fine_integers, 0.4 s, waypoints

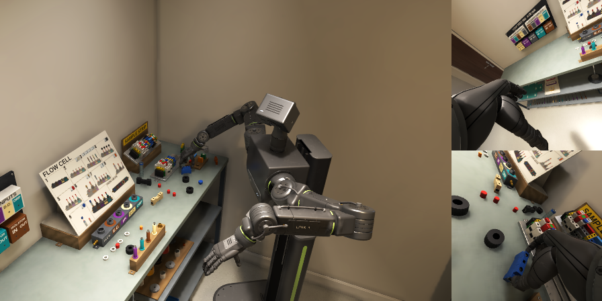R 332 -552 48, -1 0 -100, 99 11 -1, 33, tips 13 8 104, 12 70 105, 6 37 62, -8 34 56, -18 33 50. L 362 465 351, 0 0 -100, -100 0 0, 81, tips 13 10 103, 18 -89 104, 3 -90 105, -11 -90 102, -24 -88 86. Base. Camera 589 1232 1193, -22 -84 -49, -97 21 8
33174,-55151,4790,-20967,-23322,110,3275,1280,785,10439,1228,6957,10489,565,3682,6177,-819,3374,5556,-1752,3311,4976,36188,46505,35094,22200,-22204,-15,8060,1260,1032,10331,1775,-8902,10426,334,-8951,10525,-1057,-9013,10209,-2368,-8785,8575,0,0,0

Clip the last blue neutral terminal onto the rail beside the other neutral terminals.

33141,-55189,4422,-20946,-23353,95,2355,1272,1379,10438,1227,6150,10491,566,3683,6187,-823,3380,5539,-1810,3319,4909,36161,46520,35091,22198,-22202,-15,8060,1260,1032,10331,1775,-8902,10426,334,-8951,10525,-1057,-9013,10209,-2368,-8785,8575,-3,-12,2
